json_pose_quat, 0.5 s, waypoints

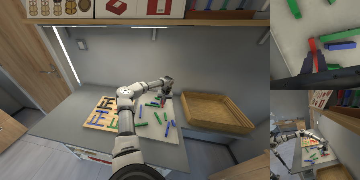R 819 -207 25, 0 -1 -100, 14 99 -1, 13. Base. Head 3 38. Camera 256 4 599, 79 4 -62, 5 -100 0
{"arm": {"position": [0.819, -0.207, 0.025], "rotation": [0.000, 0.068, 0.998, -0.003], "gripper": 0.013}, "base": [0.000, 0.000, 0.000], "head": [0.052, 0.664]}

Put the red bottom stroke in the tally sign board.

{"arm": {"position": [0.808, -0.178, 0.065], "rotation": [0.002, -0.007, 1.000, -0.004], "gripper": 0.000}}
